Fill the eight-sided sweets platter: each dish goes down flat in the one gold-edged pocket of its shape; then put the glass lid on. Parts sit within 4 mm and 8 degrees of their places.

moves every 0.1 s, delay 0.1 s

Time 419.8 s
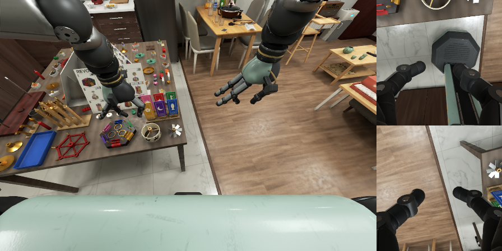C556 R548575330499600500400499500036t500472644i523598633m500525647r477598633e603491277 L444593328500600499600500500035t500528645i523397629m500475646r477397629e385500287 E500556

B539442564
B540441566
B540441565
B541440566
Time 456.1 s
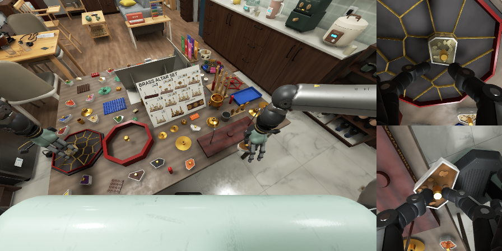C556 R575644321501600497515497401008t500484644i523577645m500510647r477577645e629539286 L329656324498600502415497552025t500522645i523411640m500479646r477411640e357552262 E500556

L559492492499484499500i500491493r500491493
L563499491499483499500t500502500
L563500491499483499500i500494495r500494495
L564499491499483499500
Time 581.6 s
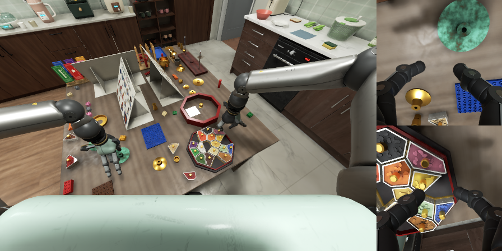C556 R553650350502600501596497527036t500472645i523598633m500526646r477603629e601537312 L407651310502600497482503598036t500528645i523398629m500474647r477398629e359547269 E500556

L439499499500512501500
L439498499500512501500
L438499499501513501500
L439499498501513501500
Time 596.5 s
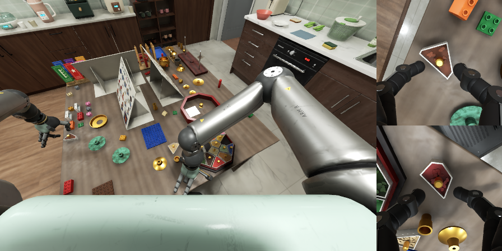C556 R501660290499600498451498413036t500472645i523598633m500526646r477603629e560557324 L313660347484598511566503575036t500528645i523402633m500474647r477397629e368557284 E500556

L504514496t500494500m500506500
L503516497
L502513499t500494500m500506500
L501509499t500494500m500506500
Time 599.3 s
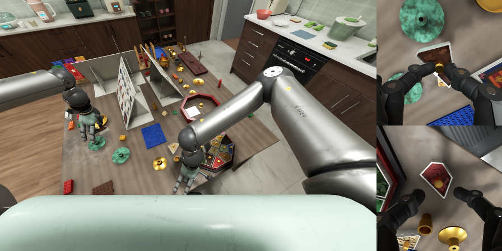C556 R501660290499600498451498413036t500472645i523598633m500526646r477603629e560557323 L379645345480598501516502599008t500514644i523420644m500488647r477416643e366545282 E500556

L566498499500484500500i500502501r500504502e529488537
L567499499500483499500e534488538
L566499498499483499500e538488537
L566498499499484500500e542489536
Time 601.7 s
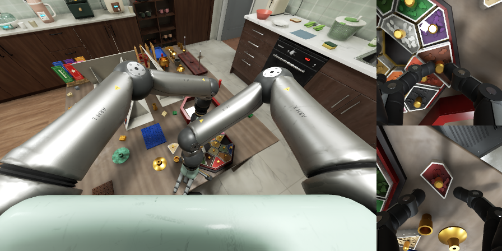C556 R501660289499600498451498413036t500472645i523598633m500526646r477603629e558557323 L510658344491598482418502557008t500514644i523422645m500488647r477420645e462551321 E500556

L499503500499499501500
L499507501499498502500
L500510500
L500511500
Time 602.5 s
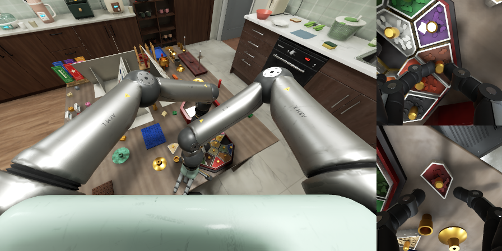C556 R501660289499600498451498413036t500472645i523598633m500526646r477603629e558557323 L510665344489598481417501555008t500514644i523422645m500488647r477420645e466557319 E500556

hold
hold
hold
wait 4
R499506499t500503500m500497500 L500500498t500494498m500510496
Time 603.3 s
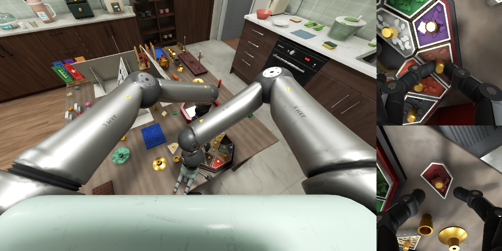C556 R501660289499600498451498413036t500472645i523598633m500526646r477603629e558557323 L510666344489598481417501555008t500514644i523422645m500488647r477420645e466558319 E500556

R499512499499500500500t500504500m500496500 Lt500501500m500501500
R499515499t500504500 Lm500499500
R500514500t500504500m500496500
R500510499t500504500m500496500 Lt500500499m500499500
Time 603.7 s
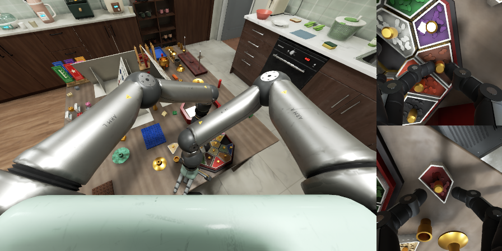C556 R500665289499600497451497413030t500475645i523598633m500523646r477603629e558560323 L510666344489598481417501555011t500516645i523422645m500487647r477420645e467558319 E500556

R500505499t500504500m500496500 L499498499t500501500m500499500
Rt500504500m500496500 L499489499t500505500i500498499m500495500r500499499
Rt500504500m500496500 L497478499t500510500i500487493m500491500r500488493
Rt500504500m500496500 L488468499t500512500i500486492m500488500r500484490
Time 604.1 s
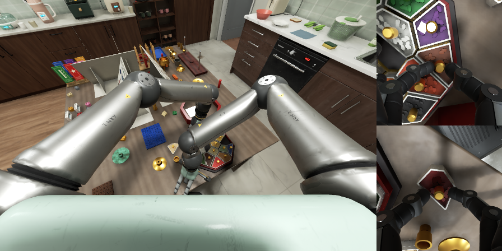C556 R501668289499600497451497413022t500479645i523598633m500519646r477603629e558563322 L510664344489598481417502555014t500517645i523422645m500485647r477421645e466557319 E500556

Rt500504500m500496500 L477463499501500499500t500508500i500484490r500482488
Rt500504500m500496500 L459474500502500498500i500487491r500488491
Rt500504500m500496500 L444488501502500498500i500490493r500491493e440482507
Rt500504500m500496500 L438496501502499498500i500493494
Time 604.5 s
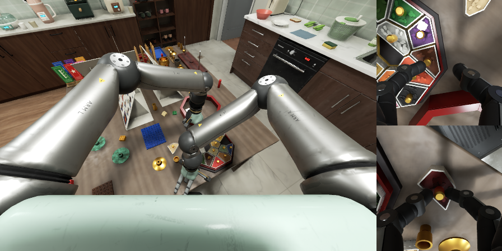C556 R500668290499600497451497413013t500484645i523598633m500514646r477603629e558563323 L500652345490598483417502556035t500527645i523406635m500474647r477403634e450547323 E500556

R499497499t500501500m500498500 L438497501502500498500i500495496
R500487499t500504498i500503498m500492497r500497503 L440497500503500498500
R500473499t500508497i500499501m500486494r500494505 L439497501503500498500r500499499
R500455500501498500500t500509496i500496503m500485493r500494505 L438497501503500498500e446492484
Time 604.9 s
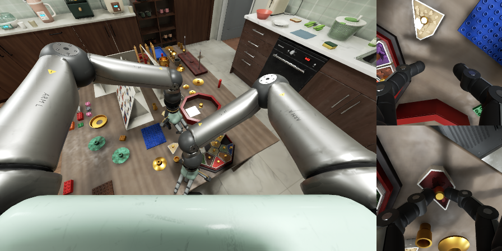C556 R501665289499600497451497413011t500485645i523598633m500513647r477603629e559561323 L475650345494599487417502555036t500527645i523397629m500474647r477398630e424541322 E500556

R503447504500494500500t500510496i500493506m500485493r500494505 L439497501503500498500e450491481
R511461517500480500500i500493505m500485493r500494505 L440496501503500498500
R518481529500465500500t500511496i500494505m500484493r500494505 L440497501503500498500
R522495535500458499500r500493505e527482496 L441498501503500499500
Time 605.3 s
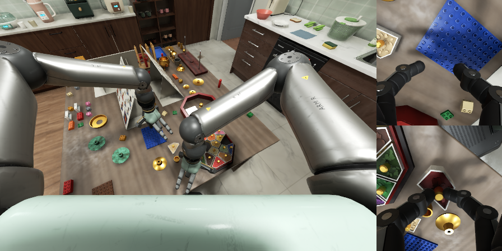C556 R503647293499600497464497407008t500486644i523594637m500512646r477596635e564546324 L448649347498600491417503555036t500527645i523397629m500474647r477398629e400538314 E500556

R523499536500456499500e523485495 L441497501503500499500
R522500536500456500500e523486495 L440497501503500498500e460506468
R521500535500456500500i500498501r500497502e521487495 L443497500503500498500
R522499535500456500500e517487494 L452497500
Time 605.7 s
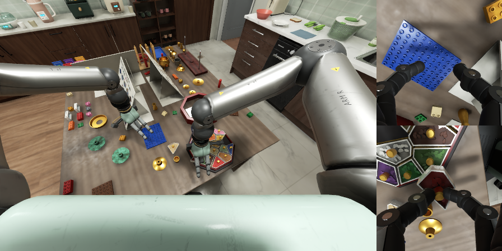C556 R512646308501600497526497404008t500486644i523589640m500512646r477589640e575540321 L422648347501600496417503556036t500527645i523397629m500474647r477398629e381538300 E500556

R523500535500456500500i500497502r500497502e514488494 L468497500502500499500
R523500536500456500500i500497502r500499501 L485498500
R522502533500458500500 L496498500
R515512523500470500500i500499500r500501499
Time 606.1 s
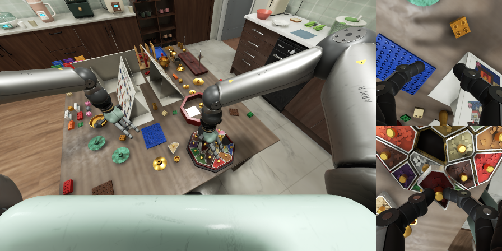C556 R521645325502600498580497440008t500486644i523586642m500512646r477587641e582533319 L407647348503600498417503556036t500527645i523397629m500474647r477398629e373539292 E500556

R509519513501483500500
R504514504501492500500
Ri500497501r500504498
R500499499i500496502
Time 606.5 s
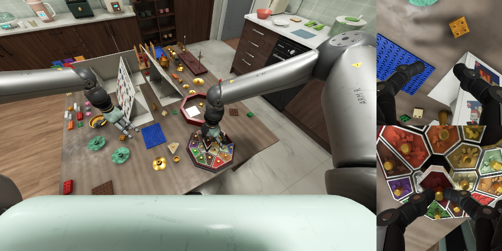C556 R526651332503600499594497467008t500486644i523585642m500512646r477584643e583536319 L406647348503600498417503556036t500527645i523397629m500474647r477398629e373539292 E500556

Ri500495502
Ri500495502
Rr500500499
L502499499
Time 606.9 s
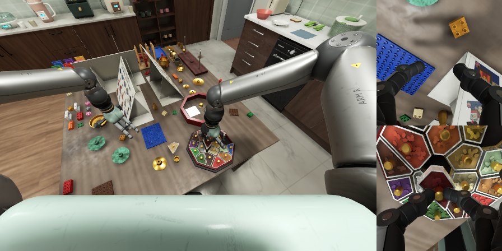C556 R526651332503600499595497468008t500486644i523579644m500512646r477588640e582536319 L406647348502600498417503555036t500527645i523397629m500474647r477398629e373539292 E500556

Rr500498501 L503499499
Rr500494503
hold
hold
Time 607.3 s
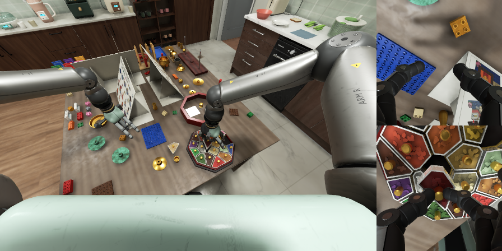C556 R526651332503600499595497467008t500486644i523578645m500512646r477585642e582536319 L407647348502600498417503555036t500527645i523397629m500474647r477398629e373539292 E500556

Ri500507496r500507496
Rr500507496
Ri500507496r500507496
Ri500507496r500507495
Ri500507496r500507495
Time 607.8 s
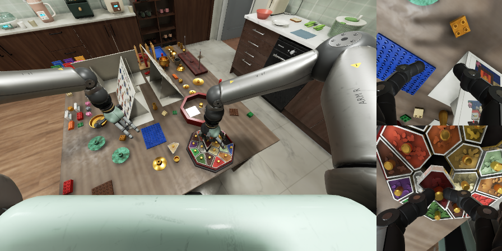C556 R526651332503600499594497467008t500486644i523584641m500512646r477588640e582536319 L407647348502600498417503555036t500527645i523397629m500474647r477398629e373539292 E500556

Ri500507496r500507495
Ri500507495r500507495
Ri500507495r500507495
hold
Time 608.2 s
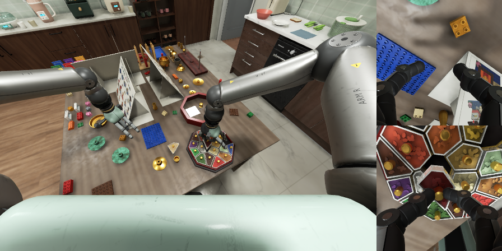C556 R526651332503600499594497467008t500486644i523592637m500512646r477596634e582536319 L407647348502600498417503555036t500527645i523397629m500474647r477398629e373539292 E500556

hold
R503506501
R505513502501500500500
R504518501
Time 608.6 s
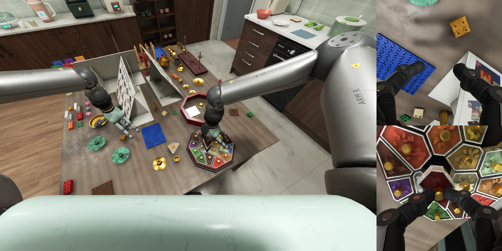C556 R526652332503600499594497467008t500486644i523597633m500512646r477601630e583536319 L407647348503600498417503555036t500527645i523397629m500474647r477398629e374539292 E500556

R502520500
R501518499e499520502
R500512498e502518501
R501507499e502512500 L501499499e501501502
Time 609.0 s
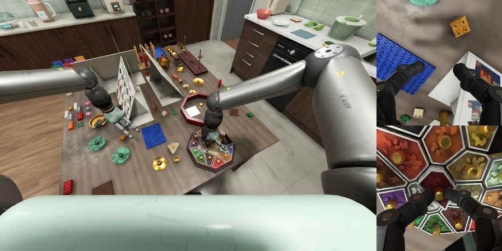C556 R527661333503600500594497467008t500486644i523597633m500512646r477601631e582543320 L407647348503600498417503555036t500527645i523397629m500474647r477398629e374539292 E500556

R501505499
hold
hold
hold
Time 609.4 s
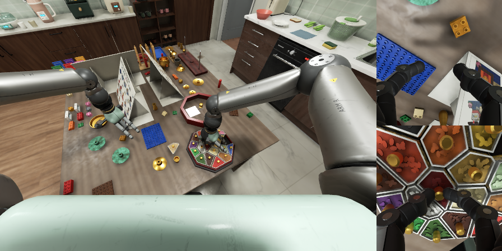C556 R527664333503600500594497467008t500486644i523597633m500512646r477601631e582547320 L407648348502600498417503556036t500527645i523397629m500474647r477398629e373540292 E500556

R501500499t500508497i500503498m500488495r500502498
Rt500503499i500501499m500496498r500501499
R501500499t500499500i500499500m500501500r500499500
hold
Rt500499500i500499501r500501499
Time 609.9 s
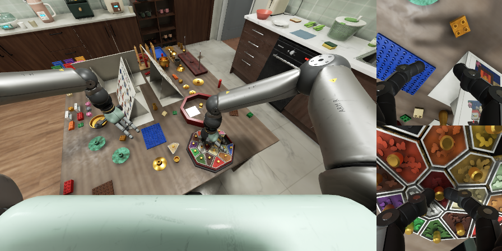C556 R527664333503600500594497467010t500485645i523597633m500513646r477600631e582547320 L407648348502600498417503555036t500527645i523397629m500474647r477398629e373540292 E500556

R501497499t500499500m500500499
R501488499t500497500m500502500r500504497
R498478499500498500500t500492500i500502499m500507500r500504497
R485471498500493500500t500489500i500504497m500511500
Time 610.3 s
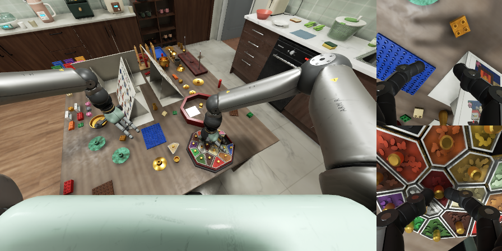C556 R527662333503600500594497467013t500484645i523597633m500514646r477599633e583546320 L407648348502600498417503555036t500527645i523397629m500474647r477398629e373540292 E500556

R469470497500486500500i500504497m500510500r500502498
R453480497500479500500i500504497
R442493497500474500500r500503498
R437500497499472500500r500503497e439500506
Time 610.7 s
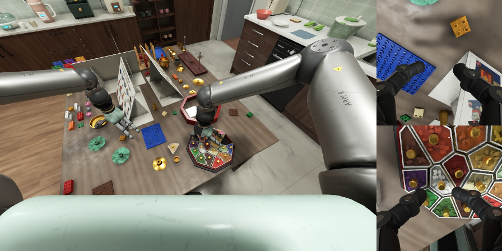C556 R514651332503600501599497487033t500474645i523601630m500524646r477600631e573539322 L407648348502600498417503555036t500527645i523397629m500474647r477398629e373540293 E500556

R436501497500471500500t500499500r500502498e437499501
R438503496500471500500e437501496
R444507496500474501500
R464516497500484501500
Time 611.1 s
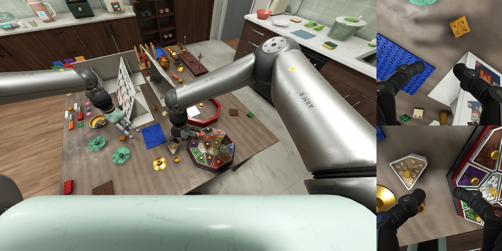C556 R487652331503600501596497529035t500473645i523603629m500526646r477602629e547539322 L407648348502600498417503555036t500527645i523397629m500474647r477398629e374540292 E500556

R486524498500493500500
R498518499
hold
hold
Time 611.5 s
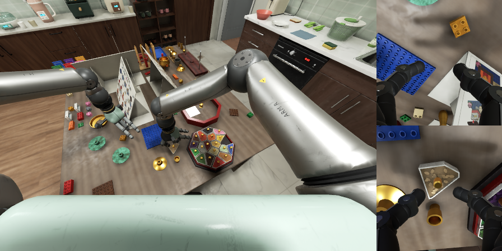C556 R476660330503600501590497544035t500473645i523603629m500526646r477602629e535545321 L407648348502600498417503556036t500527645i523397629m500474647r477398629e374539293 E500556

R501499499
R500500499t500502500m500499500
R500505498t500505500m500496500
R500510497500500501500
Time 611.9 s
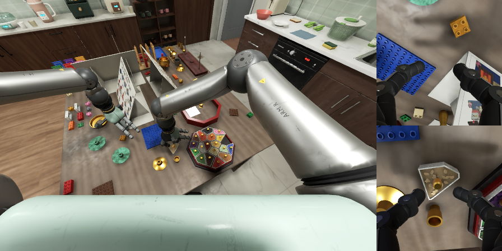C556 R476660330502600501590497544035t500473645i523603629m500526646r477602629e535545321 L407648348502600498417503556036t500527645i523397629m500474647r477398629e374539293 E500556

R500513498t500505500m500496500
R501513499t500505500m500496500e499515500
R501510498t500505500m500496500e501516500
R501505499t500505500m500496500e503512500
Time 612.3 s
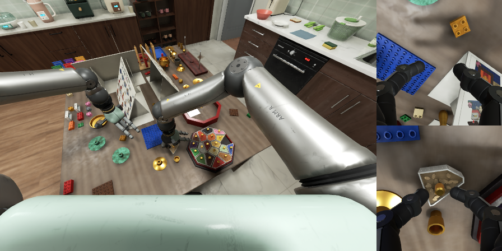C556 R476666330502600501590498544025t500478645i523603629m500521646r477602629e535550321 L407648348503600498417503555036t500527645i523397629m500474647r477398629e374540292 E500556

Rt500505500m500496500e500506500
Rt500505500m500496500
Rt500505500m500496500
Rt500505500m500496500
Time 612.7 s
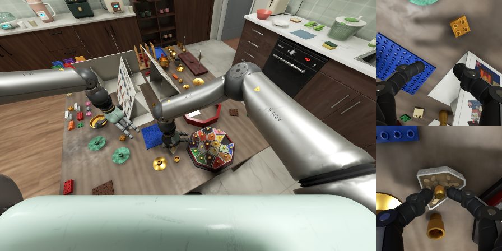C556 R476667330502600501590498544016t500483645i523603629m500517646r477602629e536552321 L407648348503600498417503555036t500527645i523397629m500474647r477398629e374539292 E500556

Rt500505500m500496500
Rt500502499m500497499
Rt500505497i500497503m500491496r500497503
R501498499t500509496i500494505m500484493r500494505
R501487499t500511495i500494505m500483492
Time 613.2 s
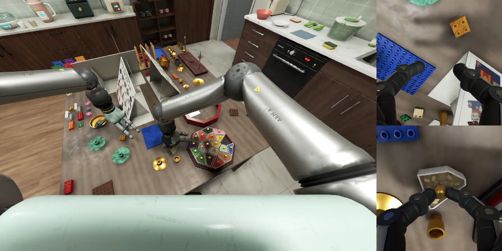C556 R476667330502600501590498544010t500486645i523602629m500514646r477602630e536552321 L407648348502600498417503555036t500527645i523397629m500474647r477398629e374539292 E500556

R501472499i500494505r500494505
R503455500501502500500i500494505m500484493r500494505
R508447500500507500500i500494505r500493505
R519461502500521500500i500493505r500493505e523478503
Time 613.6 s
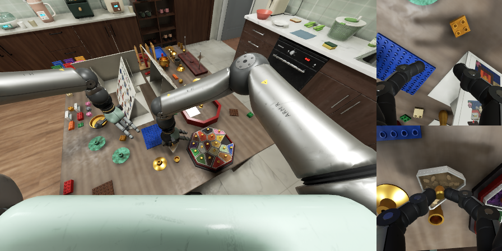C556 R476656330502600502590498543008t500487644i523596635m500513646r477596635e538545321 L407648348503600498417503556036t500527645i523397629m500474647r477398629e374539292 E500556

R531483503500536500500e529493504
R537495504500543500500r500495503
R538498504500543500500
R537500503500543500500i500498501
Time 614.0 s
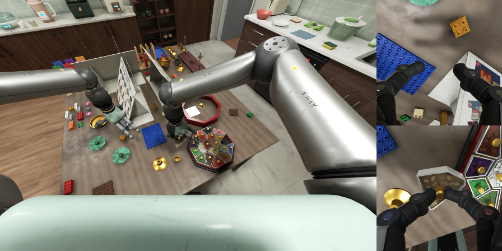C556 R487645331502600501600498498008t500487644i523589640m500513646r477589640e552540323 L407648348503600498417503555036t500527645i523397629m500474647r477398629e374539293 E500556

R537500503500544500500r500497501
R537499503500543500500e535504498
R537499503500543500500i500497502r500497502e534502496
R537499503500543500500i500496502r500495502e535501495
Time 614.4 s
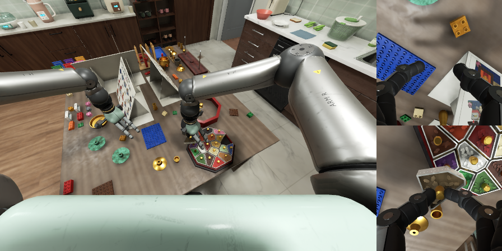C556 R503646333502600499578498438008t500487644i523587641m500513646r477584642e568543323 L407648348503600498417503555036t500527645i523397629m500474647r477398629e374539292 E500556

R537499503500543500500e532497493
R537499504500543500500i500499501r500498501e530494492
R537500503500544500500i500498501r500498501
R537498504501544500500
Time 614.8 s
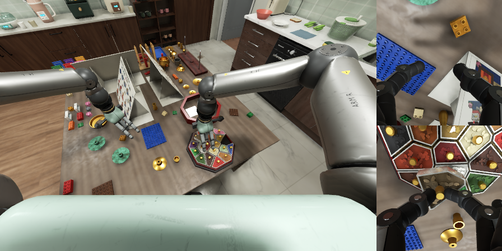C556 R519646335501600498525498403008t500487644i523584643m500513646r477579644e583542320 L407648348502600498417503555036t500527645i523397629m500474647r477398629e373540292 E500556

R538500503500543500500i500502499
R537499504500543500500i500500499
R537500503500543500500
R537499503500543500500i500501499e529503483
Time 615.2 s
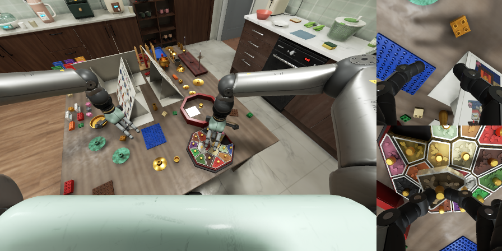C556 R535646337499600498460498408008t500487644i523585643m500513646r477578645e598545314 L407648348502600498417503556036t500527645i523397629m500474647r477398629e373540292 E500556

R536500503500543500500i500497501e526504483
R534506504500541499500i500495502e524508485
R531515504500537499500i500496502e518511487 Le502500503
R519524501500522500500i500497501e508515494
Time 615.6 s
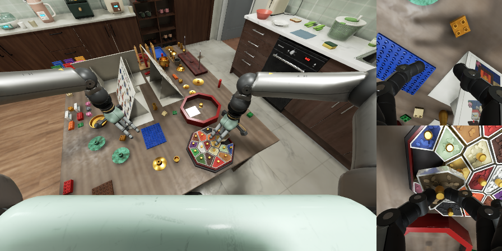C556 R551646339498600498413498451008t500487644i523581644m500513646r477578645e610546306 L407647348502600498417503556036t500527645i523397629m500474647r477398629e373539292 E500556

R507526500501508500500e499514501
R501518498 Le503499503
hold
hold
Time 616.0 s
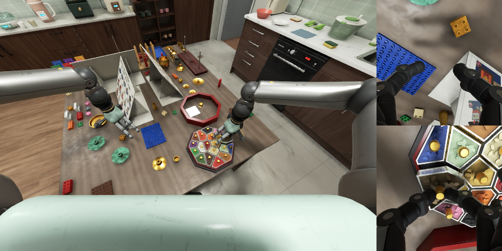C556 R556656340498600499405498470008t500487644i523578645m500513646r477578645e612551304 L407647348502600498417503555036t500527645i523397629m500474647r477398629e373539292 E500556

hold
hold
hold
R502500499500501501500
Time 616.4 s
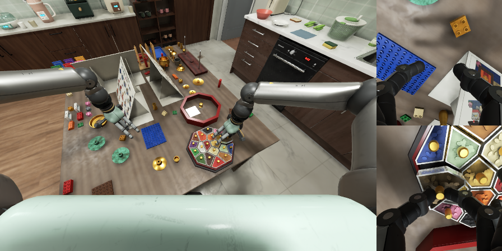C556 R555656340498600499405498469008t500487644i523578645m500513646r477578645e612551304 L407647348502600498417503555036t500527645i523397629m500474647r477398629e373539292 E500556

R503500499500502502500
R503501499501502502500
R503502499
R501506499500501501500
